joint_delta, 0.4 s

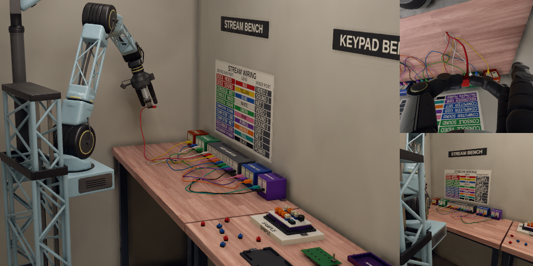R joints -29 21 14 97 -26 57 -7, 636 377 262, 29 -12 -95, 47 88 4, 12, tips 0 -19 158, 30 106 171, 0 16 160, -30 95 176. Torso joints 469. Base. Camera -899 -2158 818, 57 79 -23, 81 -58 1

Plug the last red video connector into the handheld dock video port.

R464601511359482538477489t500516490i500500500m500474482r500500500
